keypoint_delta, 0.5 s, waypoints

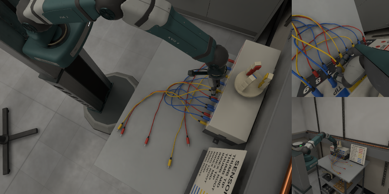R 181 819 273, 7 76 -64, 29 60 75, 1, tips 19 35 106, 19 58 107, 7 45 62. Base. Camera 945, -13 94 31, 99 13 0

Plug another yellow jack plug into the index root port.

R506496502502502502499497495t501518491i503483488m500500500 B500500500
